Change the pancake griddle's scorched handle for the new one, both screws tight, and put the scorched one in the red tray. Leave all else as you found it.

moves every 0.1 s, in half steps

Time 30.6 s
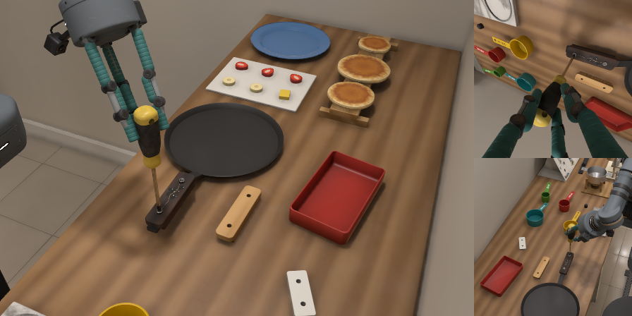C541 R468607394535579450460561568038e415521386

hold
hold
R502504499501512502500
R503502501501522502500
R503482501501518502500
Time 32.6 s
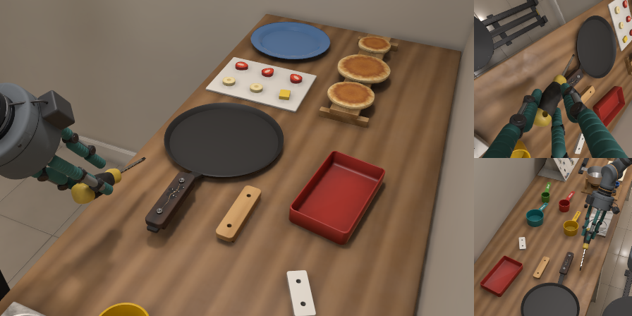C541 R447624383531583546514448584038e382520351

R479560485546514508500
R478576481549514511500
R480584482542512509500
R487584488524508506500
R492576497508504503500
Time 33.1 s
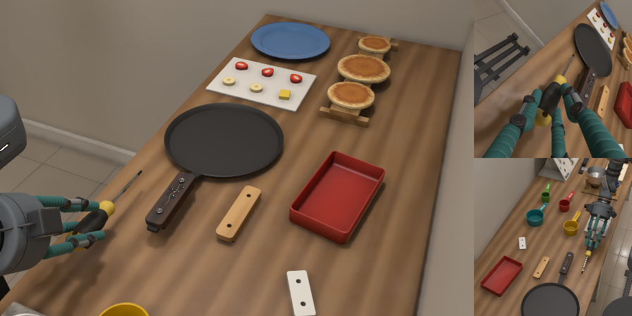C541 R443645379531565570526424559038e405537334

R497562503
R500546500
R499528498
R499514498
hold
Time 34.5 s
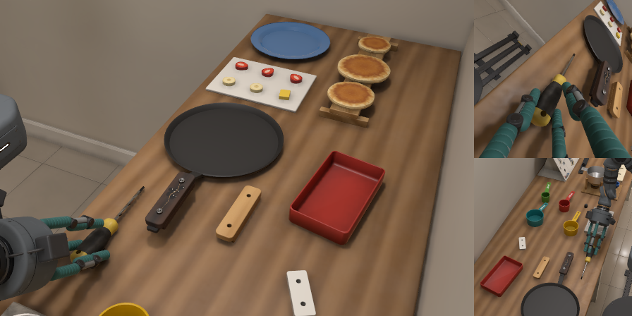C541 R442654379531565569526424559048e412547330

hold
hold
hold
R500486500
R500464500499502503500
R501440502498506507500e457442527
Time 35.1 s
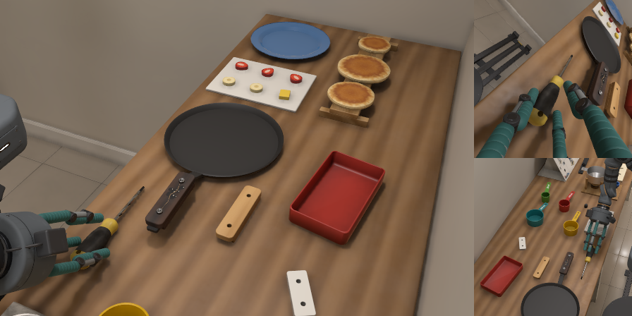C541 R442651379531565569527424559050e410543332

R502424506501508513500e431436538
R502434506502508510500e440452534
R501468502e473478513
R502494499501500502500e496498501
hold
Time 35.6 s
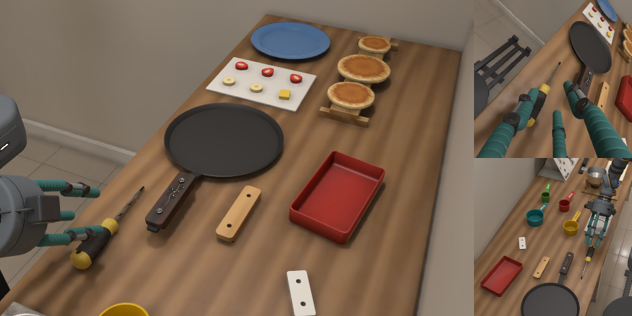C541 R443638380530568567535427558050e398533338

hold
hold
R519492516501524525469
R538484532500546549500
R546486542498554556500
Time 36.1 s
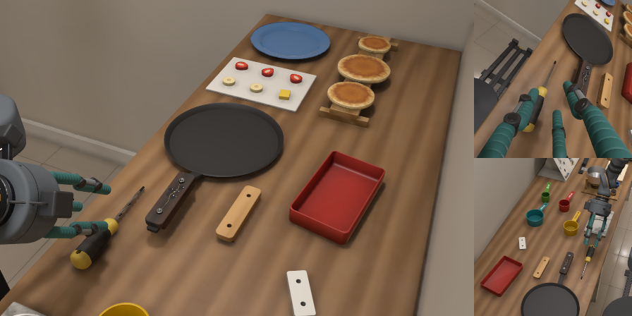C541 R447636383528573562557435551046e400529343

R544496543497558553500
R542500537495558549500
R539500534496556545500
R539500534495556538500
R537502535495556536500
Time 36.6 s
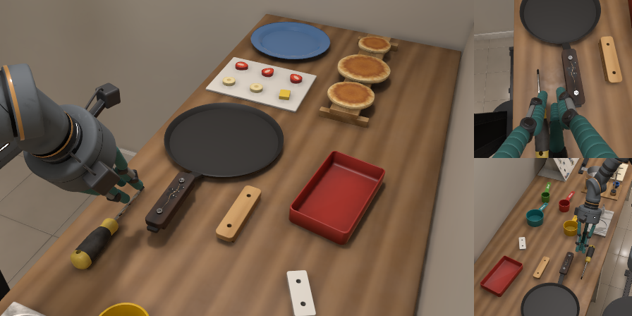C541 R457636392520586547594469516019e409523355

R537500535492558535500
R537500535491558533500
R537502535490560530500
R536502533487562528500
R537502535487566528500
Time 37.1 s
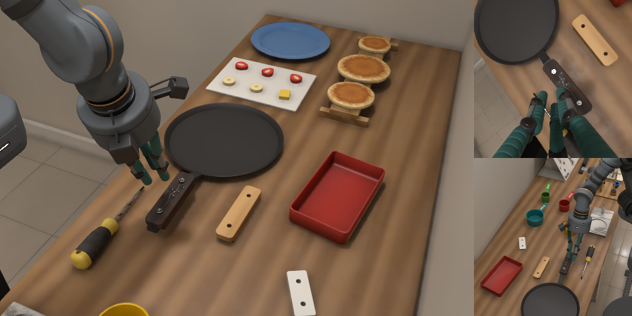C541 R468636402513595528592500460019e420521370

R540504536485570527500
R539508534482574526500
R528516523479576523500
R516524513479574519500
R506522504483558511500
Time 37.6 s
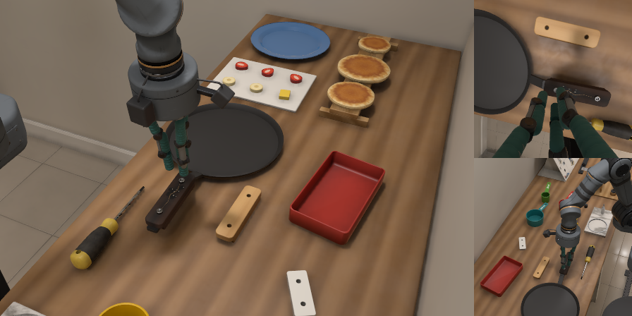C541 R476639410503600507546505411019e434524389

R501516497487538505500
R499512496491524504500e511502534
R497508497494514502500e505500530
Re499498515
hold
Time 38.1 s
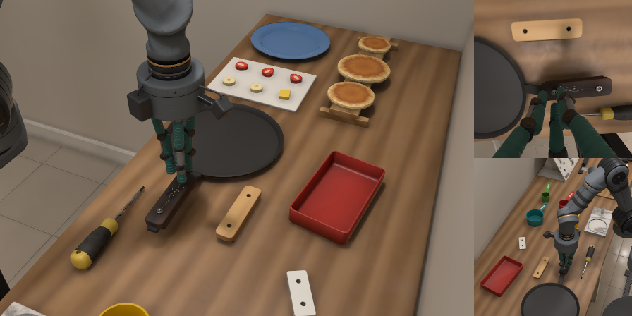C541 R476642410500600500526500403019e438525397

R499500498500500500500
R500500500
hold
R501508497500494500500
R502516495500488500500
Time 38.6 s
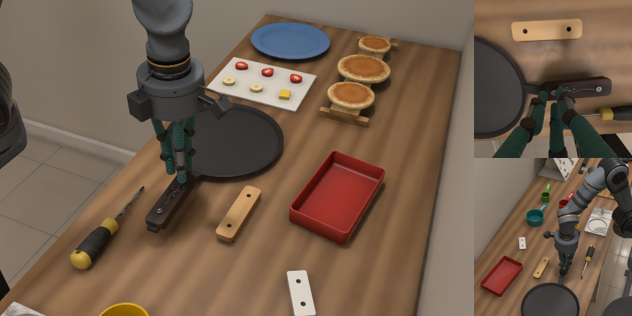C541 R476642409500600500528500404019e438525397

R502518495500488500500
R501514497500492500500
R500508500500496500500
hold
hold
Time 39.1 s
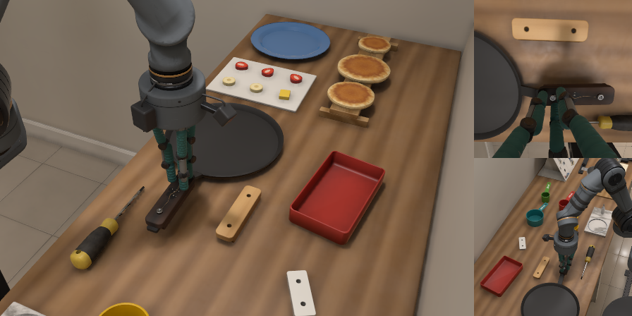C541 R477645409500600500534500406019e441526397

R500500500500500500488
hold
hold
hold
hold
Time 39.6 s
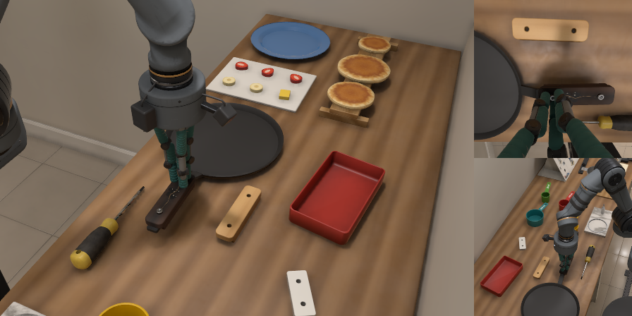C541 R477645409500600500534500406010e441526397

hold
R500500500500494500496
R500500500500458500500
R500500500500418500500
R500500500499396498500
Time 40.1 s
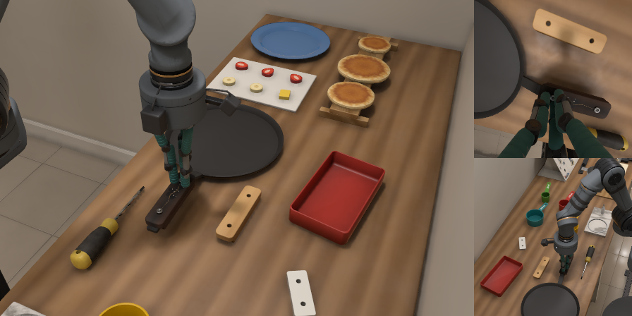C541 R477645409500600500569500427009e441526396

R500500500499392498500
R500500500500392500500
R500500500500392500500
R500500500500392500500
R500500500500392500500
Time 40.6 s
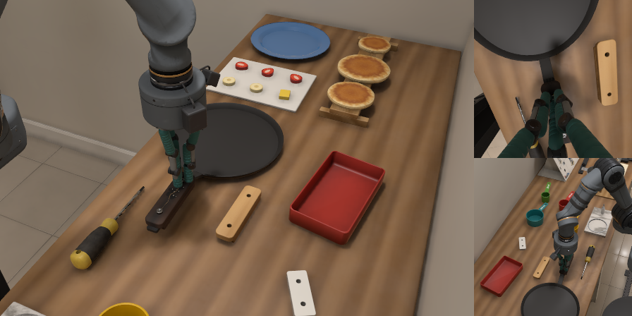C541 R477645409500600500598500521009e441527394

R500500500500392500500
R500500500499392498500
R500500500499392498500
R500498500500392500500
R500498500500392500500
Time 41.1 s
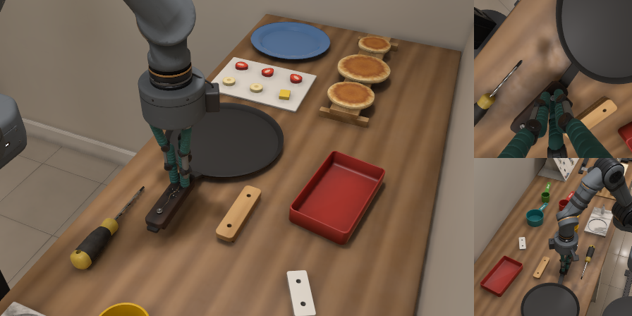C541 R477645409500600500534500594009e440528392

R500498500500392500500
R500498500500390500500
R500498500497390499500
R500498500499392498500
R500498500500392500500
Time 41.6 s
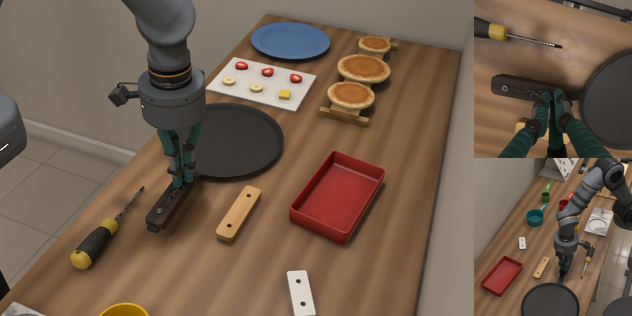C541 R477645409500600500437500578009e440528390

R500498500500392500500
R500498500497392499500
R500498500497392499500
R500498500500392500500
R500498500500392500500
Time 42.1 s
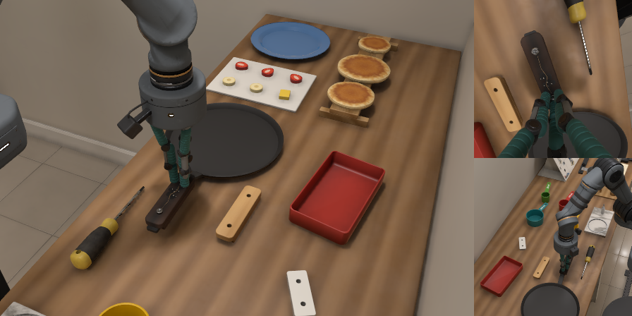C541 R477645409499600501401500487009e440529389

R500498500499392498500
R500498500499390498500
R500498500499390498500
R500498500499392498500
R500498500497396499500
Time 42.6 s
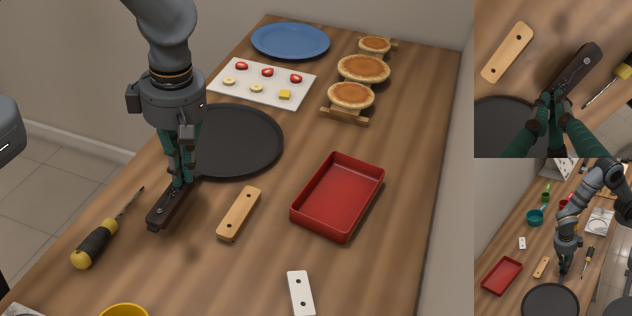C541 R477645409500600501451500413009e439530388

R500498500497422499500
R500498500499452498500
R500500500500468500500
R500500500500472500500
R500500500500472500500
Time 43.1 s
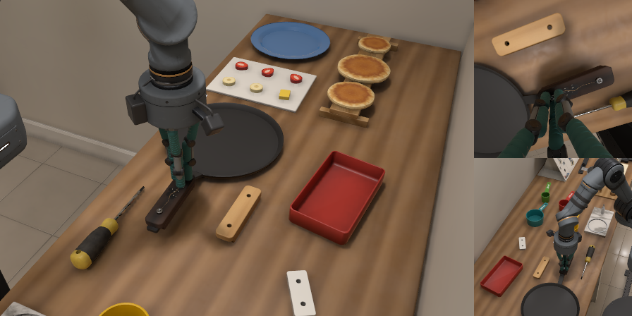C541 R477645409500600500501500400009e439530388

R500498500500472500500
R502498499500474500500e493510488
R500498500500478500500e488520479
hold
hold
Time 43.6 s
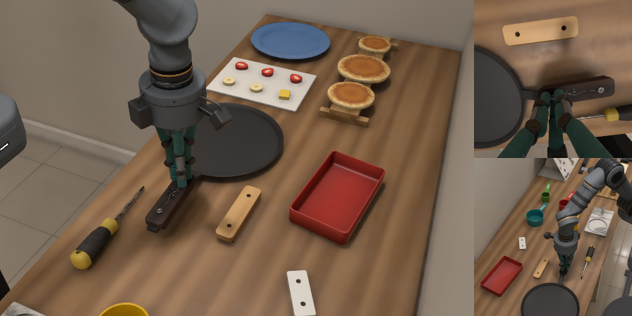C541 R477645409500600500519500402009e438533386

hold
R500498500500500500510
R500498500500500500507
hold
hold
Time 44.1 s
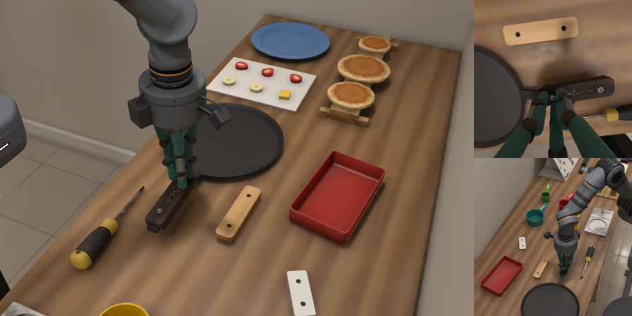C541 R477645409500600500519500402017e438533385

R500502500500518500500
R500502500500560500500
R498500501500594500500
R500500500500606500500
R500500500500608500500
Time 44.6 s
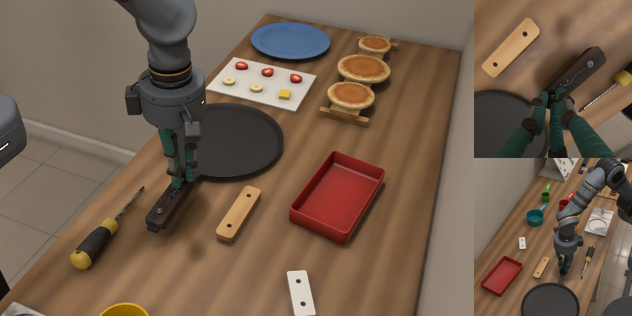C541 R477645409500600500451500413017e438533386

R500500500503608501500
R500500500503608501500e498504494
R499500498500610500500
R499500498500608500500
R500500500501608502500
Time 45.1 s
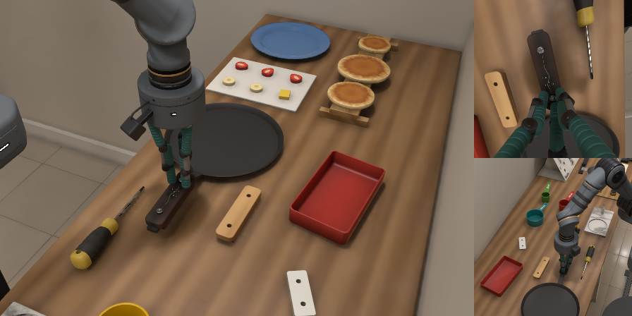C541 R477645409500600500400500496017e437533385

R501500502501608502500
R501500502500608500500
R500500500502608499500
R499500498502610499500
R499500498500610500500
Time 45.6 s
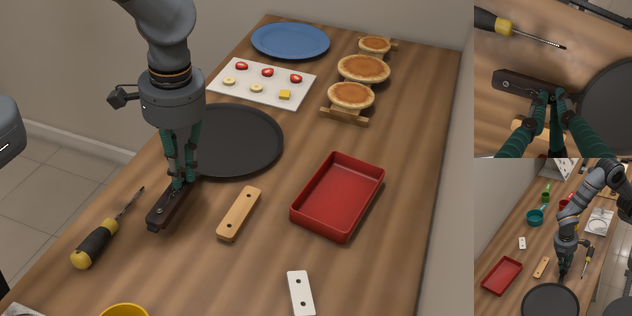C541 R477645409500600500445500584017e438533386

R500500500500608500500
R501500502502608499500e496506495
R500500500503608501500
R499500498503608501500
R500500500500608500500
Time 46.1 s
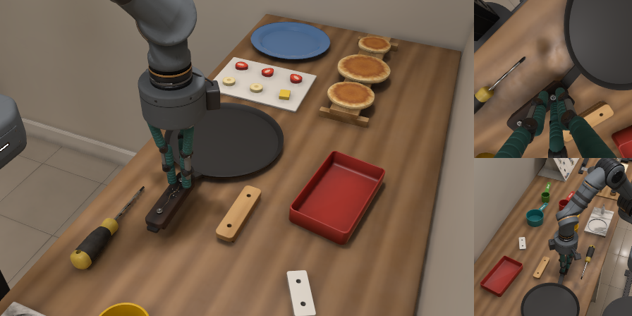C541 R477645409500600500543500591017e438533385

R501500502500608500500
R500500500500608500500
R499500498500610500500
R500500500502610499500
R501500502502608499500
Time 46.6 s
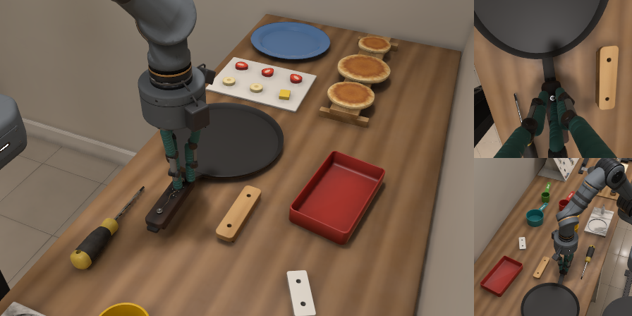C541 R477645409500600500598500520017e438533385

R500500500501608502500
R500500500501608502500
R500502500500608500500
R500500500500594500500
R500500500500558500500
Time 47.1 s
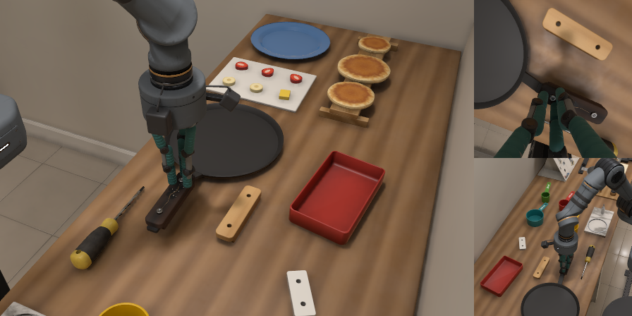C541 R477645409500600500568500427017e438533386

R500500500500528500500
R500500500500516500500e496506495
R500500500500514500500
R497500499500514500500
R500500500500514500500
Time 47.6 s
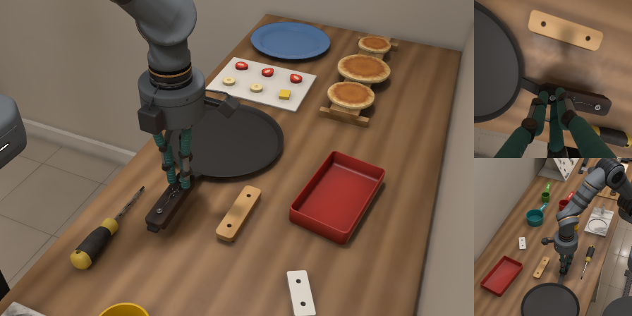C541 R477645409500600500555500417017e438533385

R501500502500514500500
R500500500500514500500
R500500500500516500500
R505500496500516500500e493520488
R505500496500514500500
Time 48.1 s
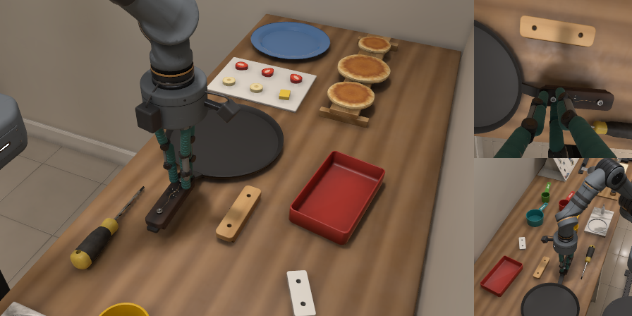C541 R477645409500600499543499410017e437535384

R497498499502514499500
R499500503502514499500
R497500503500514500500e448600482
R494500500499510498500
hold
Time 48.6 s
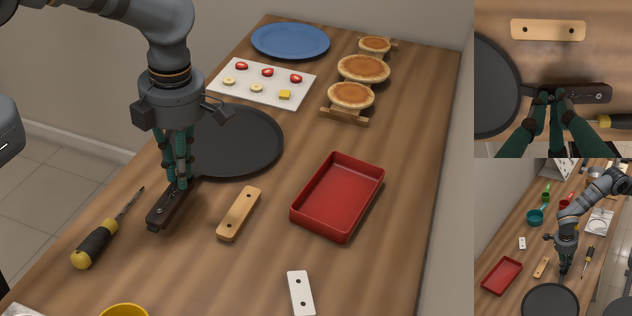C541 R476645409500600499533499405017e430548381

hold
hold
hold
R499498498
hold
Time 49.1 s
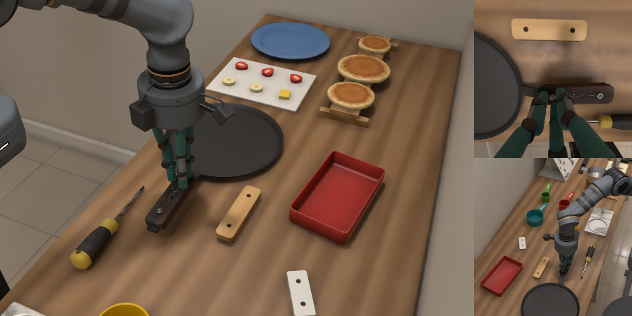C541 R476645409500600500533500406017e429549381

R501500497
R499498498
hold
hold
R500500500500500500491
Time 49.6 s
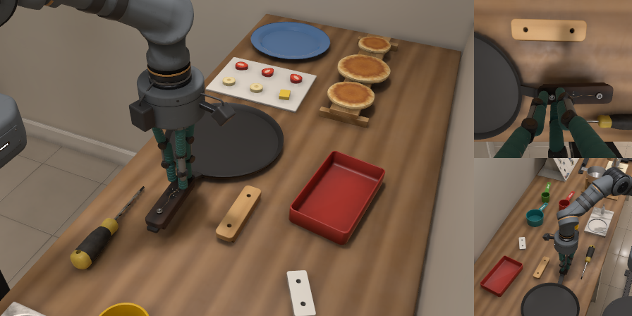C541 R476645409500600500533500406016e429549381

hold
R500500500
hold
hold
R499500498501500502496
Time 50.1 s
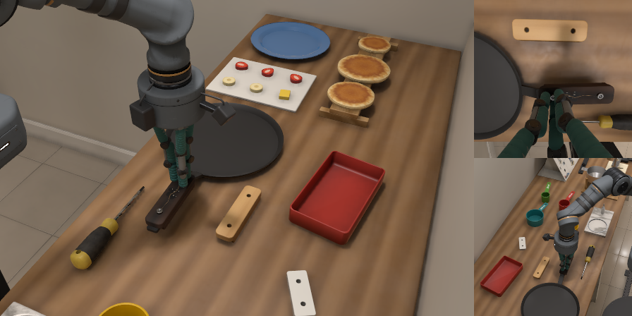C541 R477645409501600500533500406010e429549381

hold
R499500498498472501500
R499500498497428499500
R499500498499400498504
R499500498500392500500
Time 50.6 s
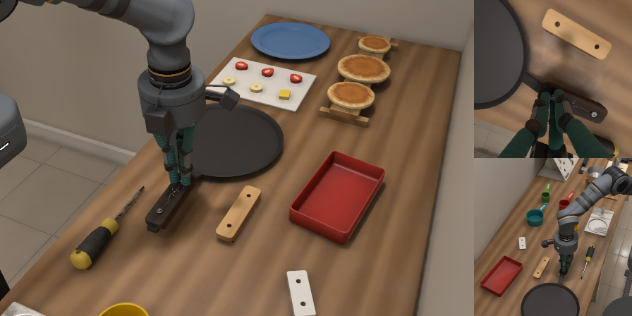C541 R477645409500600500578500437009e430547381

R499500498498392501500
R499500498497392499500e503498503
R499500498499392498500
R499500498500392500500
R499500498498392501500
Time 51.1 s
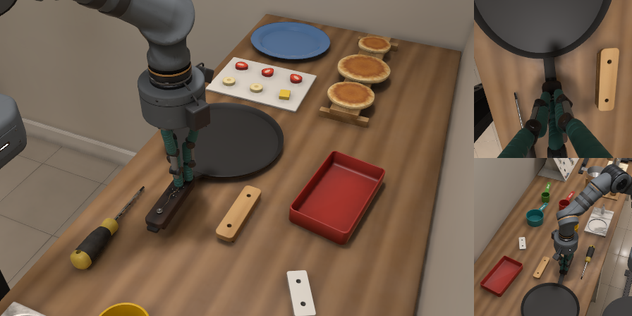C541 R477645409500600500594500533009e431545381

R499500498498392501500
R499500498497392499500
R499500498499392498500
R499500498500392500500
R499500498498392501500e503500501
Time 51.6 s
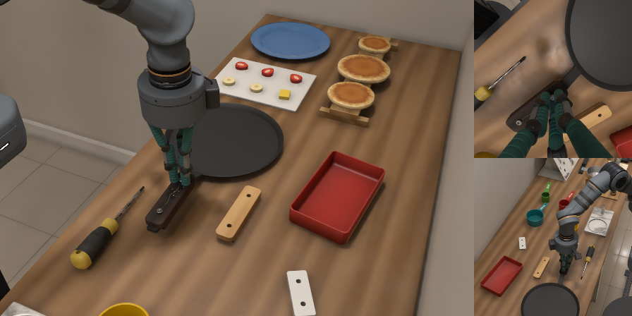C541 R477645409500600501521499598009e432542381

R499500498498392501500
R499500498497392499500
R499500498497392499500
R499500498498392501500
R499500498498392501500
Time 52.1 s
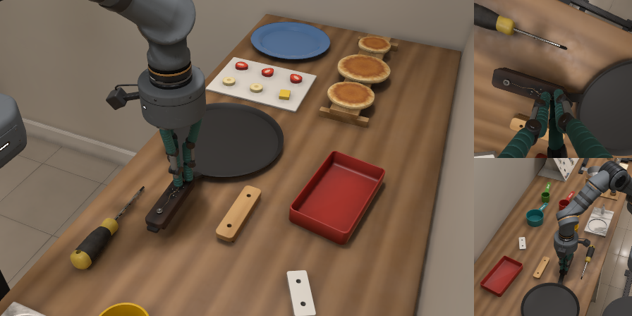C541 R477645409500600500428500569009e433541382

R499500498498392501500
R499500498497392499500
R499500498497392499500
R499500498498392501500e500498500
R499500498498392501500
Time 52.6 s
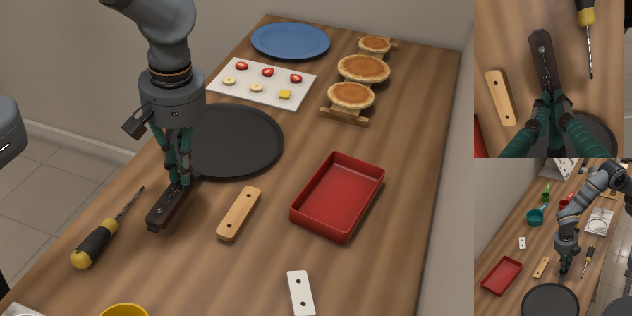C541 R477645409500600500403500475009e434539382

R499500498499392498500
R499500498499392498500
R499500498497392499500
R499500498497392499500
R499500498498392501500
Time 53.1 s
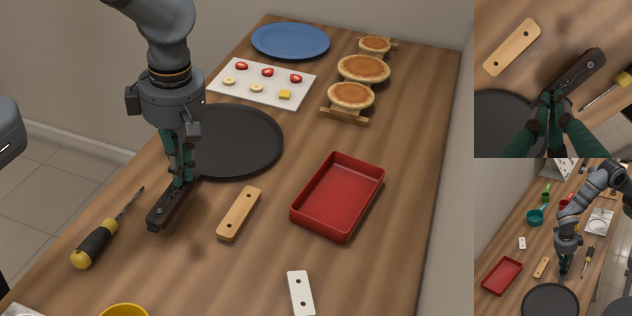C541 R477645409500600501471501404009e434538382

R499500498498392501500
R497502499497420499500
R497502499499464498500
hold
hold
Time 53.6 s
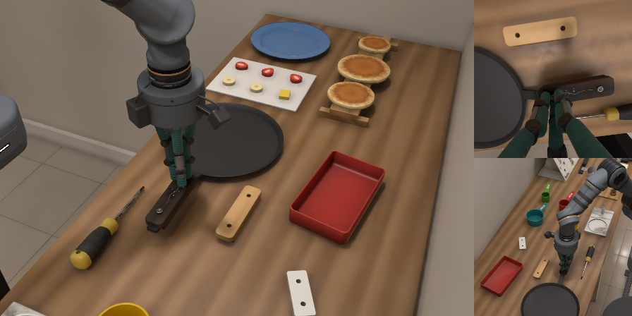C541 R477645409501600500517500402009e435537383

R497502499499500503510
R497502499499500503507
R499500498500502500500
hold
R501500502500510500500
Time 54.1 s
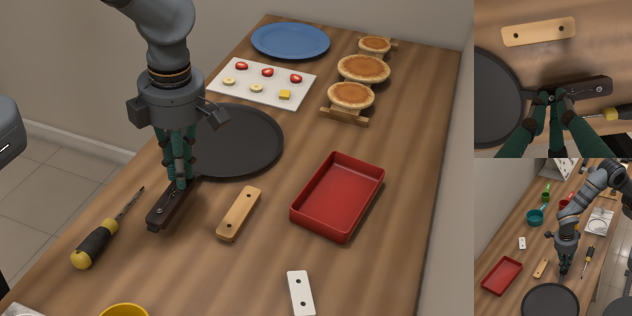C541 R476645408500600500517500401016e435537383

R501500502500548500500
R501500502500588500500
R500500500502606499500
R500500500503608501500
R500500500501608502500
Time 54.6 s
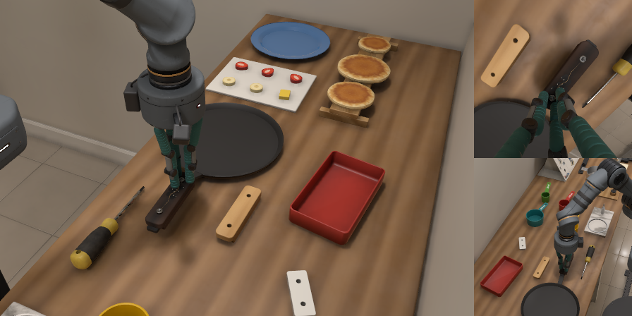C541 R476645409500600500437500422016e435537383

R500500500501608502500
R500500500500606500500
R500500500500606500500e497506497
R500500500500608500500
R499500498502608499500
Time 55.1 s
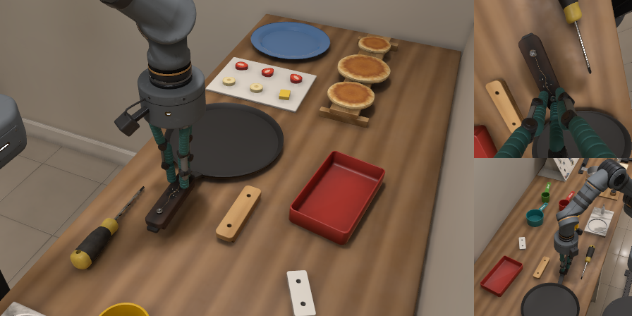C541 R476645409500600499401500512016e435538383

R500500500502606499500
R500500500503606501500
R500500500501608502500
R500500500500608500500
R501500502500606500500
